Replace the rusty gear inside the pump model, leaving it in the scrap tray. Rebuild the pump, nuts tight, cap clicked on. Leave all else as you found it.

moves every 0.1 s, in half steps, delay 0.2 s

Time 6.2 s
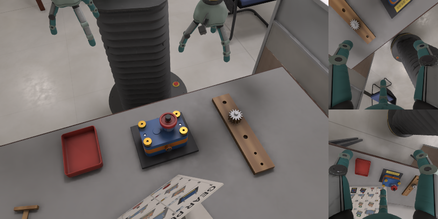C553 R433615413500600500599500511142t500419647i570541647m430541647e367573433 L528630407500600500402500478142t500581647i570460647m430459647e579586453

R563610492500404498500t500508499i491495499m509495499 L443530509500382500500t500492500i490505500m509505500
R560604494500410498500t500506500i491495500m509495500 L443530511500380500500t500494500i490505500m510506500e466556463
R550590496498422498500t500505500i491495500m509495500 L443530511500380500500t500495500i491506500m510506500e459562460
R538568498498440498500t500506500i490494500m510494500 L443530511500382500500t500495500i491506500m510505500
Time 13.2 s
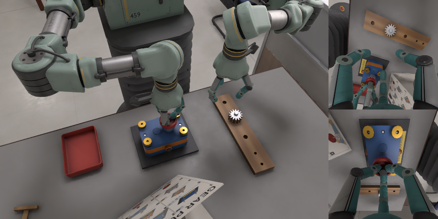C553 R496660360500600500522500598011t500486646i511507646m489508646e426598353 L540648374500600500592500462066t500541647i536480647m464479647e594608414

R498492502
R498490502
R498488502
R498486502t500520488i478486484m522484484
R498484502t500522486i475484481m525483481
R498488502t500518490i482487487m519486486
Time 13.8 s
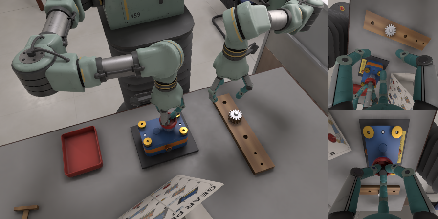C553 R496659360500600500522500598011t500486646i511507646m488508646e426598353 L540648374500600500592500462066t500541647i536480647m464479647e594608414

R498492502
R498492500
hold
hold
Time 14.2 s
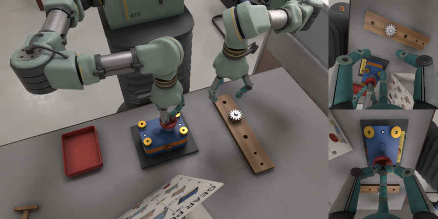C553 R496657360500600500522500598011t500486646i510507645m488507646e426596353 L540648374500600500592500462066t500541647i536480647m464479647e594608414

hold
R491486493t500517491i484487489m518487488
R480480479t500515492i487488491m516489490 L496498501
R459484448t500513493i489489492m514490491 L483500497
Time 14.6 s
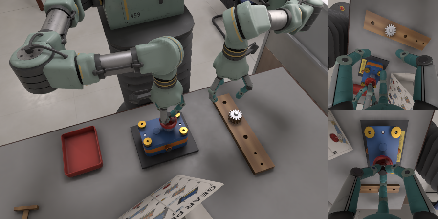C553 R496657360500600500522500598011t500486646i510507645m488507646e426596353 L540648374500600500592500462066t500541647i536480647m464479647e594608414

R440502421t500512494i490490493m513490492 L466502491e478492477
R425530399t500512494i491491494m511491493 L438506482e459496460
R418556392i491492495m510492494 L413508474e438500443
R420580394t500511495 L389514467
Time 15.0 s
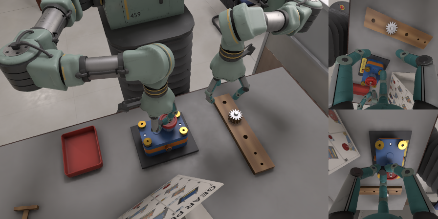C553 R488655349500600500522500598011t500485647i511506645m488507646e419594354 L537648373500600500592500462066t500541647i536480647m464479647e592608413

R425594403i492492494 L377516465
R440596421t500513494i490491493m511491493 L379512465e403500437
R452594439t500514493i488491492m512490492 L390512469498500500500e406494446
R470584462t500515492i487490492m514490492 L407510475e421498460
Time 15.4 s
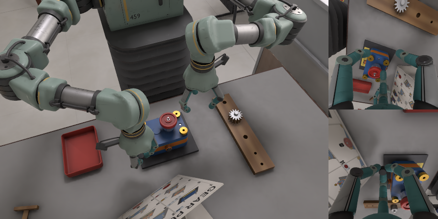C553 R474671330500600501522499598012t500485647i512506646m488507646e409602354 L517651366500600501592500462066t500541647i536480647m464479647e578609401

R482572479 L424510480e430508469
R495550493m513490492 L445506485
R500534498t500511495i493493496m508492495 L462504490
R502520502 L479500495
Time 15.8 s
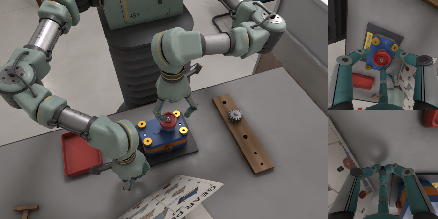C553 R468686323500600501522499598011t500485646i511506646m488507646e407611355 L499653361501600500592500462066t500541647i536480647m464479647e562608393

R503514504i493493495
R501508504498500500500i492493495
Rt500509496i494495496m507494496
Rt500503499i498498499m502498499 L503498504
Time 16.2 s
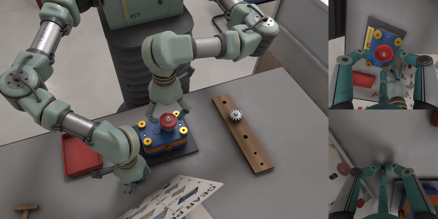C553 R468691322500600500522500598012t500485647i512506646m487506646e408614355 L495654360500600500592500462066t500541647i536480647m464479647e557608391

Rt500499500i501500500m499500500
Rt500497500i502501500m498501500
Rt500496500i503501500m497501500
Rt500495500i504502500m496502500
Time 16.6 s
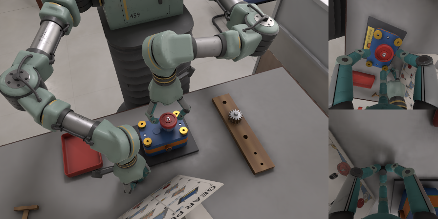C553 R468691322500600499522501598014t500484647i513507646m487507646e408614355 L496654360500600500592500462066t500541647i536480647m464479647e557608391

Rt500493500i507504500m493504500
Rt500492501i508505501m493504501
R501496504t500492501i508505501m492505501
R501484504t500490501i510506501m491506501
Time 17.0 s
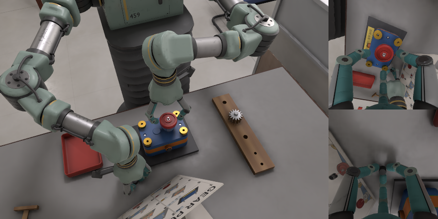C553 R468691322500600499522501598023t500480646i516509645m483509646e408614355 L496654360500600500592500462066t500541647i536480647m464479647e557609391

R499466504500504500500t500492501i509506501m492506501
R490440514500514500500t500499500i503502500m497502500
R478420526500530500500t500503500i498499500m502499500
R455410546500554500500
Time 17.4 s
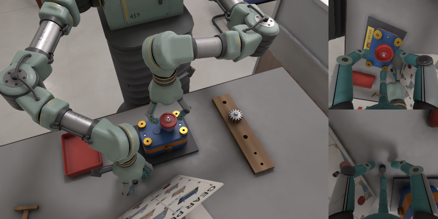C553 R468688322500600499523500597045t500469647i526515647m474515647e407613355 L496654360500600500592500462066t500541647i536480647m464479647e557609391

R437412563500576500500t500502500
R428422570500584500500
R430436570502584500500m501499500
R441450560502574500500i499500500
